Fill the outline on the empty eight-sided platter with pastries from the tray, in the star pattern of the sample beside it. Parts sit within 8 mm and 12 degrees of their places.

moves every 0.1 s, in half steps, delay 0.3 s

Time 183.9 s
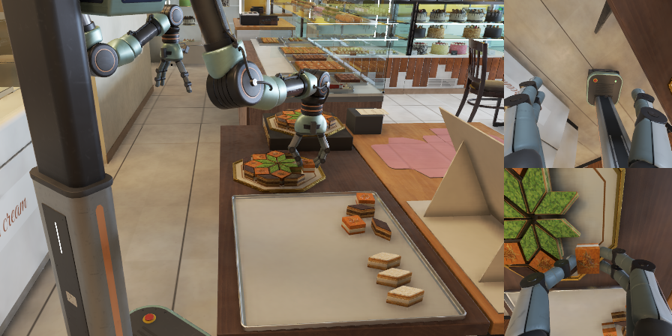C524 R538625536500600500600500507029t500476645i512523646m488523646e487554477 L428588624500600500579500439126t500575645i512426647m488426647e383556564

hold
hold
hold
Rm500495499
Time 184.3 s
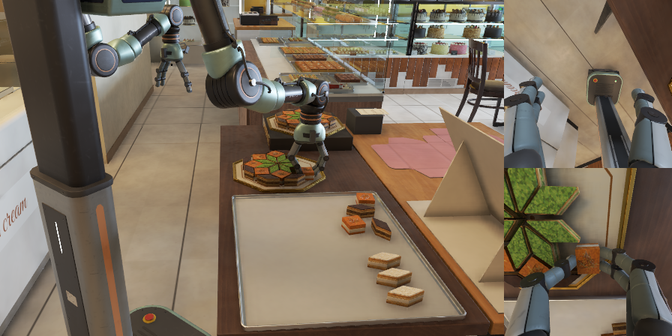C524 R538630536500600500600500509029t500476645i512523646m488523646e486554478 L428588624500600500579500439126t500575645i512426647m488426647e383556564

R498500496
hold
hold
R501498497
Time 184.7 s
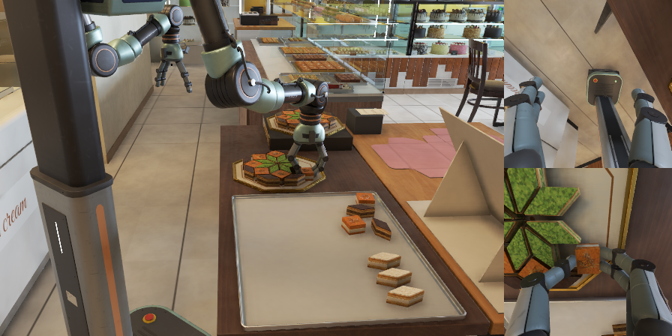C524 R538630536500600500600500509029t500477645i512523646m488523646e486554478 L428588624500600500579500439126t500575645i512426647m488426647e383556564

hold
R498500496
hold
hold
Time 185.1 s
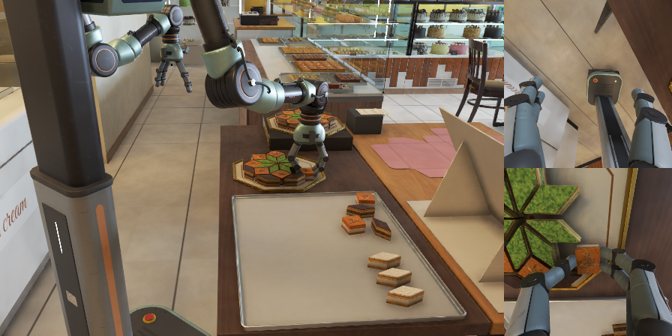C524 R538630536500600500600500509029t500477645i512523646m488523646e486554478 L428588624500600500579500439126t500575645i512426647m488426647e383556564

R498498505
R496498509498502501500
R496500506
hold
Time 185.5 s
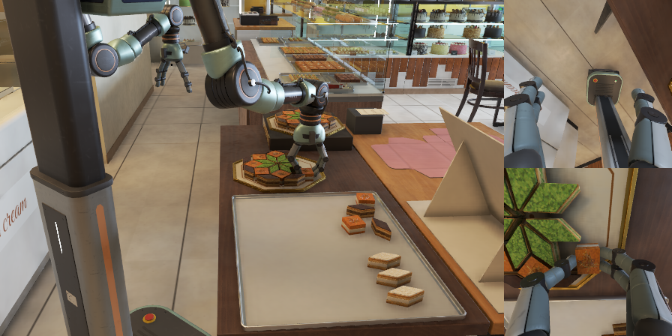C524 R538630535500600500600500509029t500477645i512523646m488523646e486554478 L428588624500600500579500439126t500575645i512426647m488426647e383556564

hold
hold
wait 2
R498500501
hold
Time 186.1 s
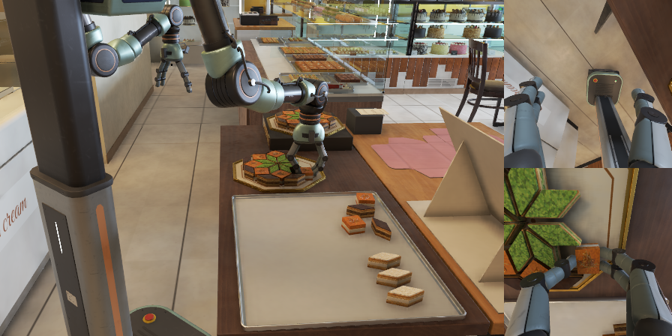C524 R538630537500600500600500508029t500477645i512523646m488523646e486554480 L428588624500600500579500439126t500575645i512426647m488426647e383556564

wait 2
Rt500504499i500497500m500497500
R499498498501500502500t500501500i500499500m500499500
R502492499499502516500t500498500i500501500m500501500
R506488499497504530500t500497500i500503500m500503500
